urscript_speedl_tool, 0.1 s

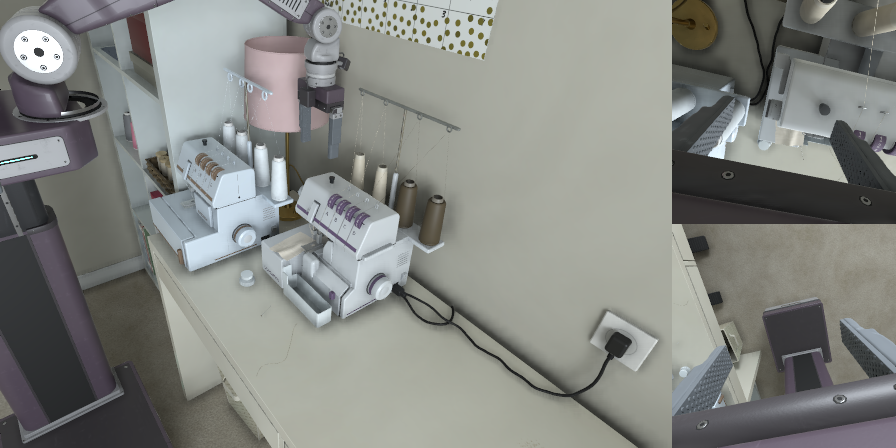R -399 234 363, 0 100 0, -78 0 -62, 110. L -17 409 941, 1 100 1, 62 0 -78, 98. Camera 740, 3 56 83, 100 -6 0

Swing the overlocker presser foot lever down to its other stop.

speedl(in_tool([0.000, 0.000, 0.000, 0.00, 0.00, 0.00]), a=5) # right
rq_move(0) # right
speedl(in_tool([-0.055, 0.025, -0.088, 0.00, 0.00, 0.00]), a=5) # left
rq_move(0) # left
